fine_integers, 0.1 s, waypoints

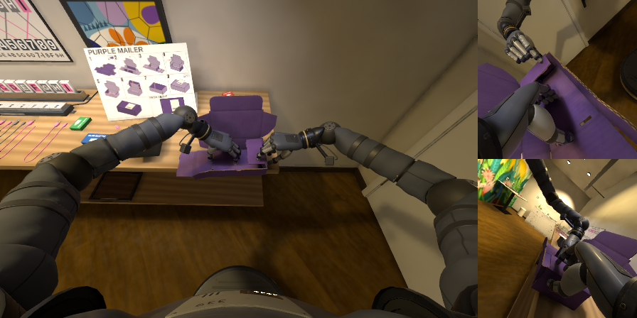R 511 -93 863, -3 54 -84, -4 84 54, 21, tips 15 22 124, 15 74 125, 6 43 74, -10 40 66, -21 39 59. L 549 59 816, 6 -1 -100, 8 100 -1, 78, tips 17 1 124, 19 -92 125, 4 -92 125, -12 -93 122, -28 -94 107. Base. Head 0 52. Camera 121 -1 1364, 62 0 -79, 0 -100 0
51056,-9297,86302,724,-29978,-8870,2111,1521,2237,12449,1495,7356,12535,632,4339,7404,-990,4014,6602,-2146,3946,5940,54935,5882,81645,1250,30769,-147,7799,1716,127,12408,1925,-9175,12493,403,-9168,12485,-1245,-9260,12168,-2758,-9415,10732,0,0,0,11,9080

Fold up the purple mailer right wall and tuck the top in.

51253,-9054,85682,721,-30390,-7364,2082,1449,2272,12432,1521,7332,12589,554,4343,7391,-992,4014,6647,-2094,3968,5957,54816,6168,80058,1357,30862,-46,7398,1523,-246,12458,2080,-9099,12530,404,-9076,12511,-1242,-9279,12167,-2744,-9432,10776,-67,0,-3,-10,9076
